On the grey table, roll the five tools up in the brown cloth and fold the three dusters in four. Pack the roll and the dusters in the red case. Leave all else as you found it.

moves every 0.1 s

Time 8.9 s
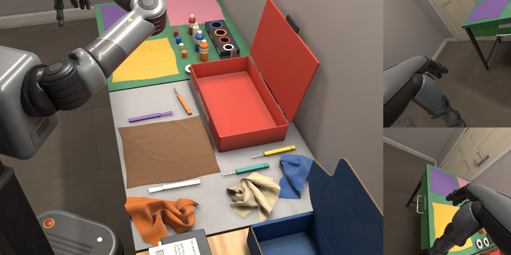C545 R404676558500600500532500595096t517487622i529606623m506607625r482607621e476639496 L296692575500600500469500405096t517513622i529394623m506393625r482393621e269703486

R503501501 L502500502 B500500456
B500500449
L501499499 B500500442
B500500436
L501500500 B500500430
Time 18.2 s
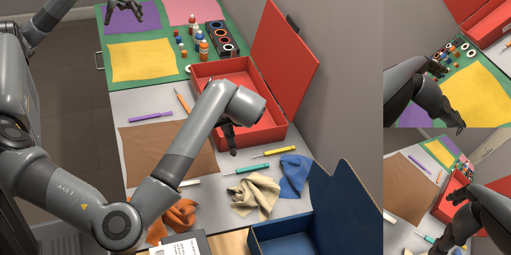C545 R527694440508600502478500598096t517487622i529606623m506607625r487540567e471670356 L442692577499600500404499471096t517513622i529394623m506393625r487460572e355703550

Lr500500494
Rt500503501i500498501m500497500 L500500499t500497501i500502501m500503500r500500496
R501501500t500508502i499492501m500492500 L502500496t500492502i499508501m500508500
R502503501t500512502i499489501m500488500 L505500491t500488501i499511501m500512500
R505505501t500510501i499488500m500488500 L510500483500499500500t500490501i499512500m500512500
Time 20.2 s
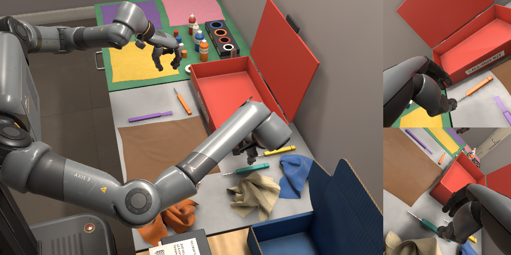C545 R544721444506600501475501597031t517523624i526571625m506571625r487540567e476676373 L485704525500600500408500461030t517476623i526430625m506430625r487460566e390698554

R506515502 L523521482
R505512502 L519520486
R503509501500500501500 L512516491500499499500
R501505500 L507509495
R500502500 L503504498
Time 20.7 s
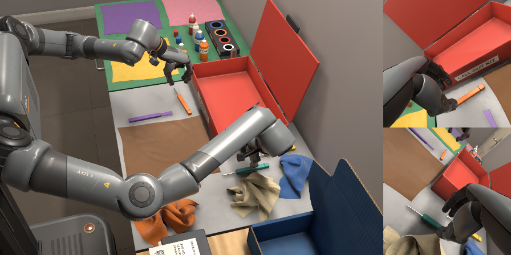C545 R546726445505600501474500597032t517523624i526571625m506571625r487540567e477678378 L493713519500600500409500459030t517477624i526430625m506430625r487460566e397701550

hold
hold
hold
R500503500t500502500m500499500
R500508500501500501500t501508499i500497500m500496499r500500499
R500514500501500502500t500503500i500498500m500497500r500500501
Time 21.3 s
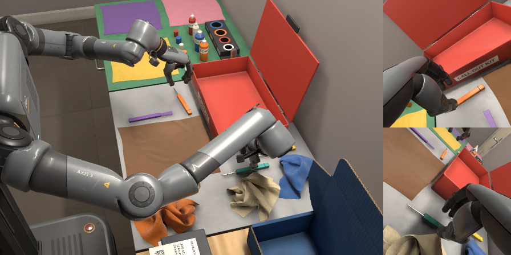C545 R546728445505600502474500597028t517525623i526570625m506570625r487540566e477678379 L492713519500600500409500459030t517477624i526430625m506430625r487460566e397701550

R501517500502500503500t500505499i500498499m500498499r500500499
R501515499t500510498i500495499m500495499r500500497
R501510500501500501500t500501500i500499500m500499500r500501500
R500505500t500503499i500498500m500498499r500500499
Rt500493501i500502501m500502501r500500502
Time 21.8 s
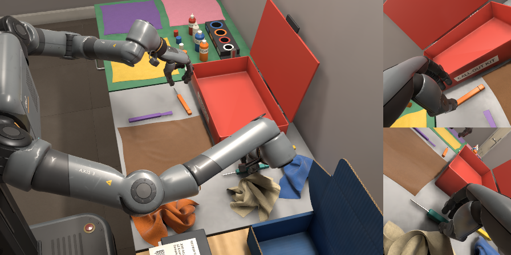C545 R547734445501600504474496597018t517532622i525566624m506566624r487541565e477680382 L493713519500600500409500459030t517477624i526430625m506430625r487460566e397701550

hold
hold
hold
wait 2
R500500500
R500502500
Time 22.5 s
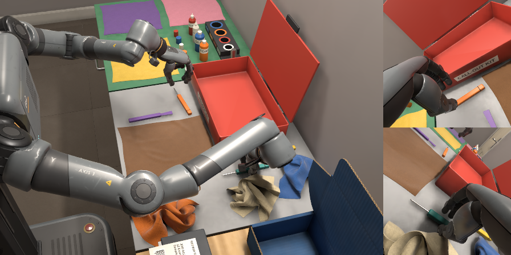C545 R547734445501600504474497597025t517527623i525568625m506567625r487540567e477680382 L493713519500600500409500459030t517477624i526430625m506430625r487460566e397701550

R500503500
R500503500
R500502500
R500502500
R500502500
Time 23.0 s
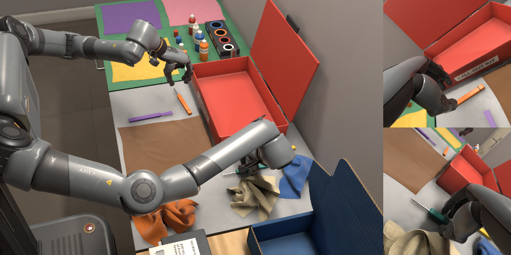C545 R547736445501600504474497597025t517527623i525568625m506567625r487540567e477680383 L493713519500600500409500459030t517477624i526430625m506430625r487460566e397701550

R500502500
R500503499
R500500500
hold
R500500500t500499501
hold
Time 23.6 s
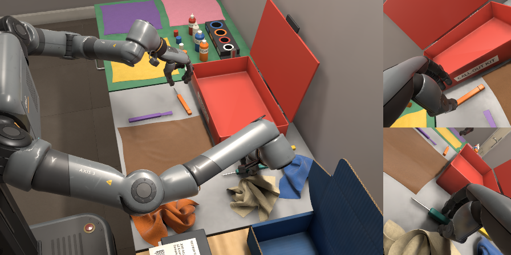C545 R547736445501600504474497597025t517527624i525568625m506567625r487540567e477681383 L493713519500600500409500459030t517477624i526430625m506430625r487460566e397701549

hold
hold
Rt500501500i500498500m500499500
R500500499t500506500i499494500m500495500
hold
Rt500506500i499494500m500495500
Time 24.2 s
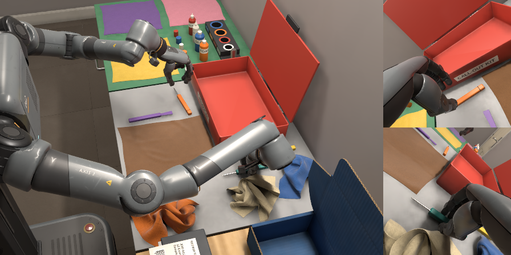C545 R547736445501600504474497597015t517531624i525562625m506563625r487540567e477681383 L493713519500600500409500459030t517477624i526430625m506430625r487460566e397701550

Rt500505500i499494500m500495500
Rt500505500i499494500m500495500
Rt500503499i500497499m500499499
R500501500t501508497i500495498m500497498r500500499
Rt501513495i499493497m500494497r500500497
Rt501516495i499492497m500493497
